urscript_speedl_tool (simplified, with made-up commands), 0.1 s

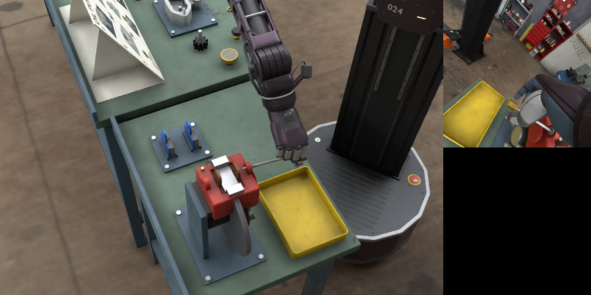R 141 938 663, 0 100 0, 39 0 -92, 18, tips 13 18 105, 13 61 106, 6 36 62, -8 33 54, -18 33 49. Base. Camera 1952, 0 81 59, 100 0 0

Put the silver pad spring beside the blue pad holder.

speedl(in_tool([0.002, 0.003, -0.082, 0.00, 0.00, 0.00]), a=5)
rq_move(197)
set_thumb([0.000, 0.000, 0.000])
set_index([0.000, 0.000, 0.000])
set_middle([0.000, 0.000, 0.000])
set_ring([0.000, 0.012, 0.009])
set_little([0.000, 0.000, 0.000])
set_base([0.000, 0.000, 0.00])
